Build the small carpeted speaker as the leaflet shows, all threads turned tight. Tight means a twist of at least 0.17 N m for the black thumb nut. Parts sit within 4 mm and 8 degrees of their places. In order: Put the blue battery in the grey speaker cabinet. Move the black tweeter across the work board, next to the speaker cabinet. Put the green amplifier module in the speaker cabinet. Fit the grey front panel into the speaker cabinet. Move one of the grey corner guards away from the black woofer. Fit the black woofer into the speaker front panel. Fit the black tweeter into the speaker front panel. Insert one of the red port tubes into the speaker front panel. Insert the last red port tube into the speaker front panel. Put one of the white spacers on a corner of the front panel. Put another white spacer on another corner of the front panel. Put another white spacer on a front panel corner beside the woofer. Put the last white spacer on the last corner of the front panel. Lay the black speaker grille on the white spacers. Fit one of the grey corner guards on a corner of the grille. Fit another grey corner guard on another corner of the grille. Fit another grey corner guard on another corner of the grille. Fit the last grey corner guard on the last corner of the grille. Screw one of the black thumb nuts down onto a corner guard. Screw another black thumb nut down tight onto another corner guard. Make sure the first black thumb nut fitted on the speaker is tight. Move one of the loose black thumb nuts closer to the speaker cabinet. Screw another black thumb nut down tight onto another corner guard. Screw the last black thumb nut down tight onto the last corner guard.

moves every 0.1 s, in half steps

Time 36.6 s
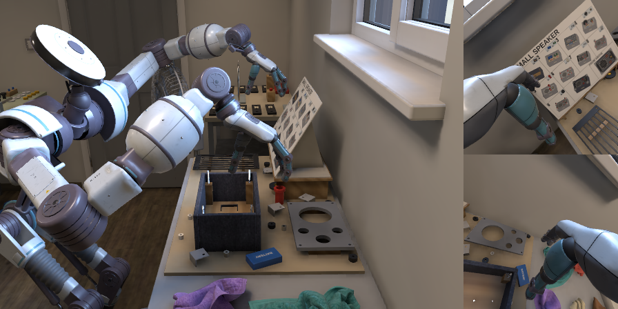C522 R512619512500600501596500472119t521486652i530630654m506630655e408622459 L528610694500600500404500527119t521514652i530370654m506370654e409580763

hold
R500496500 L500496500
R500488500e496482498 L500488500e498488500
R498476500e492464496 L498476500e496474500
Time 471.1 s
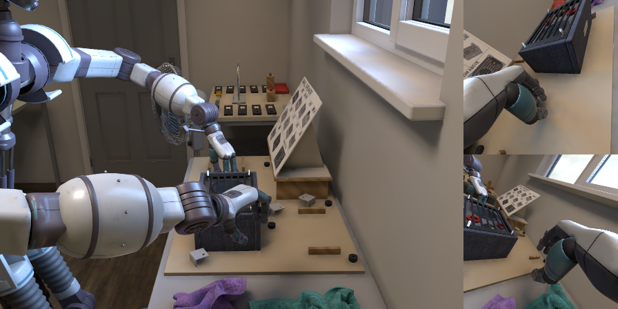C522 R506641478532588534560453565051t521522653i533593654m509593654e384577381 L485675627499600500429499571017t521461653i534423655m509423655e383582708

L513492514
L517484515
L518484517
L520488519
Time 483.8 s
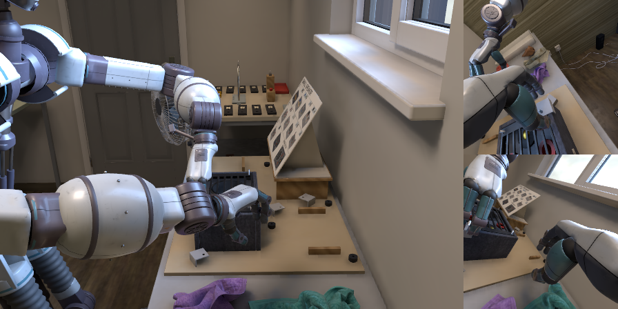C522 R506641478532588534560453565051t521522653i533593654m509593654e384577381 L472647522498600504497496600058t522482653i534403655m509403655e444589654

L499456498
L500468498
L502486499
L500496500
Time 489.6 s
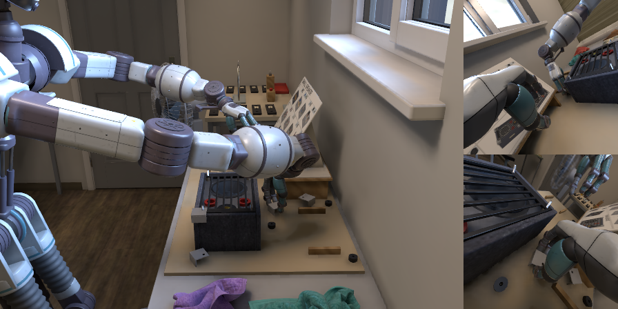C522 R530674573500600500461500592038t522530653i533588654m509588654e457593489 L508642634532588465442547566058t522482653i534403655m509403655e376584710

R496402501500506502500i499491498e511448457
R489386503501510502500m500492498e510438451
R476382506501512504500e506438442
R463384509502514507500e503442437
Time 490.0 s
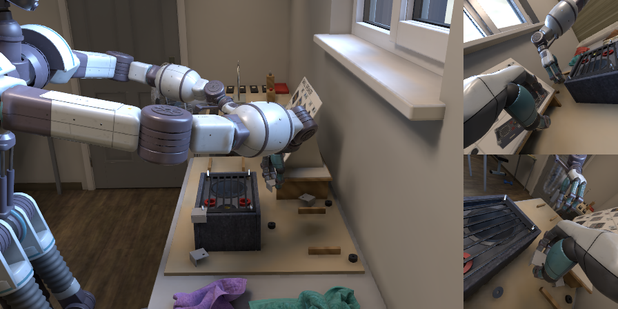C522 R528651574499600500467500594037t521530653i533588654m509588654e459580478 L508642634532588465442547566058t522482653i534403655m509403655e376584710

R445394515502516507500e498446434
R432402518502518507500e494446433
R414416522502518507500e490450434
R399440524504518507500e489462437
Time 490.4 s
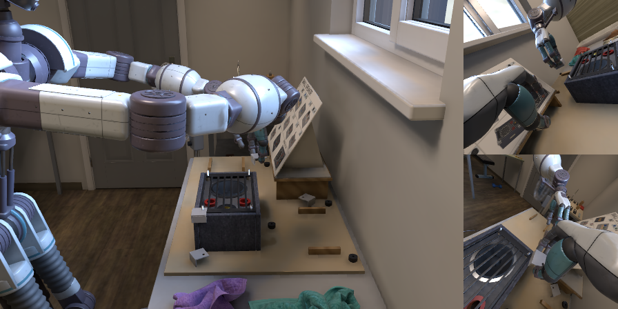C522 R513631577495600501479498598037t521530653i533588654m509588654e458569464 L508642634532588465442547566058t522482653i534403655m509403655e376584710

R389462530504518507500e488470441
R385480531504518507500e487474452
R383508531504516507500e489484462
R387528530502516507500e490492473
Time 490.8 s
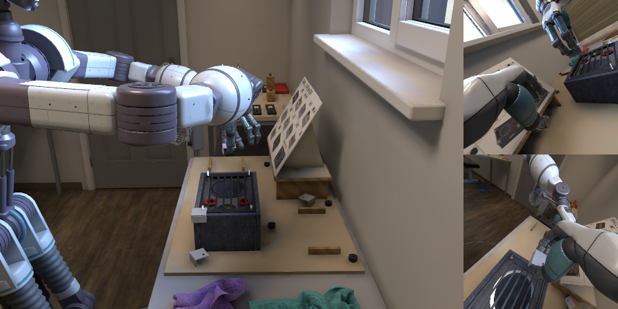C522 R489626584492600504492495600037t521530653i533588654m509588654e455562453 L508642634532588465442547566058t522482653i534403655m509403655e376584710

R401556525502514507500e494508484
R420572521503510505500e498518493
R452572513503506503500e499526498
R480558505501504502500e500526502
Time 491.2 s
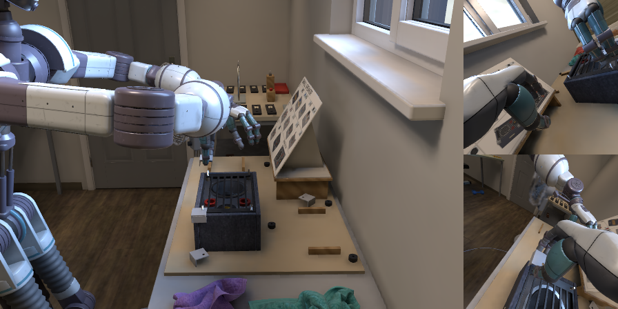C522 R472639588489599506500494600037t521530653i533588654m509588654e454565452 L508642634531588465442547566058t522482653i534403655m509403655e376584710

R496534499e498518500
R498516500e500510500
R500504500e500504500
Re500502500
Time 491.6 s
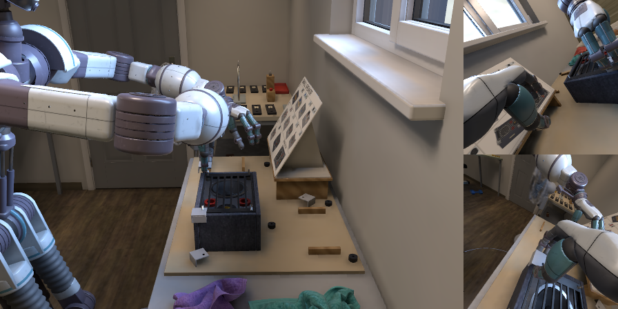C522 R471644588488599506502494600037t521530653i533588654m509588654e454567452 L508642634532588465442547566058t522482653i534403655m509403655e376584710

hold
hold
R500508498499502504500
R500512498499502506500
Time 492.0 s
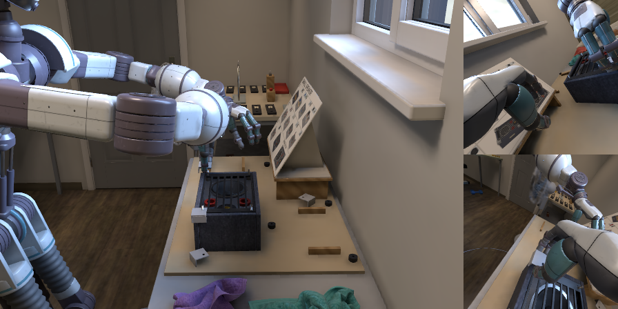C522 R471645588488599506502494600037t521530653i533588654m509588654e454568452 L508642634532588465442547566058t522482653i534403655m509403655e376584710

R500514500499502504500
R501508502
R500506502
R500506502
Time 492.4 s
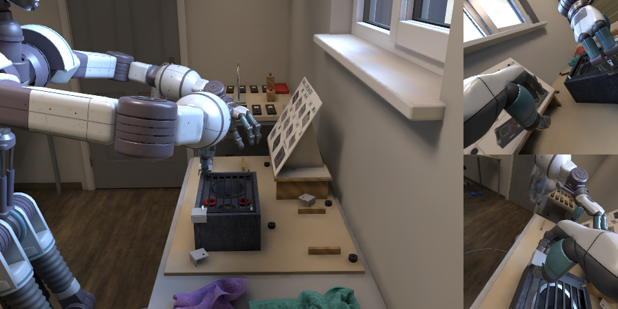C522 R472647588486599506503495600037t521530653i533588654m509588654e454569452 L508642634532588465442547566058t522482653i534403655m509403655e376584710

hold
R502504500
R502504500
R500504500
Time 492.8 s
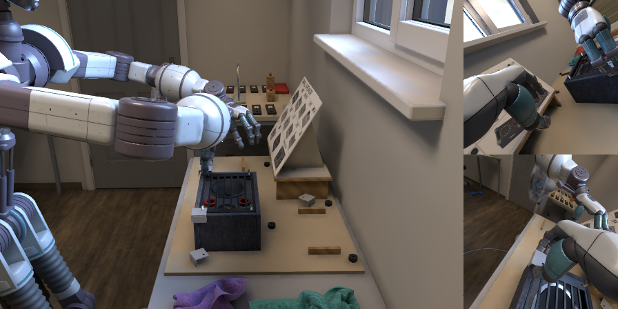C522 R472648589486599506503495600037t521530653i533588654m509588654e454570453 L508642634532588465442547566058t522482653i534403655m509403655e376584710

hold
hold
R500500498501500502500
R500498498503498505500
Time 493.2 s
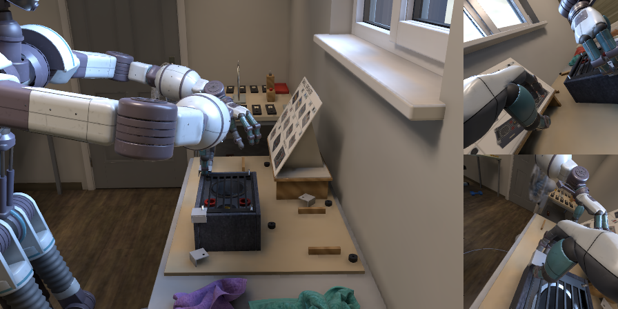C522 R472648588485599506503494600037t521530653i533588654m509588654e454570452 L508642634532588465442547566058t522482653i534403655m509403655e376584710

R500500498503498505500
R500500500
R500502500
R500504500
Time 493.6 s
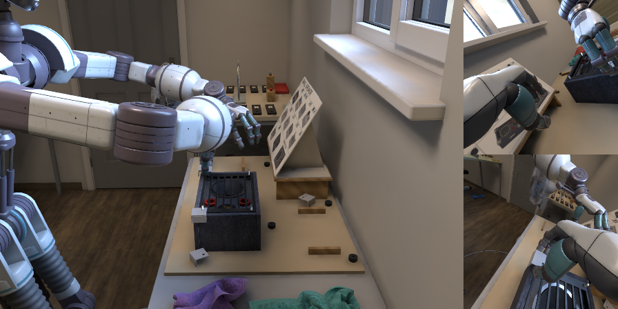C522 R472648588483598507502493600037t521530653i533588654m509588654e454572452 L508642634532588465442547566058t522482653i534403655m509403655e376584710

R500504500
hold
hold
R500502500497502497500
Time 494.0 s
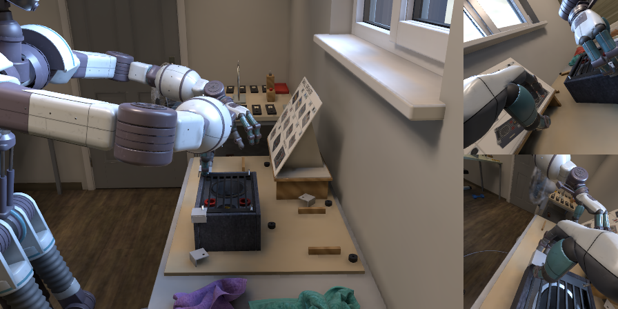C522 R472648588483598507502493600037t521530653i533588654m509588654e454573452 L508642634532588465442547566058t522482653i534403655m509403655e376584710

R498504501496502493500e506472510
R497504503495500488500
R497506503493500488500
R496508501491500487500
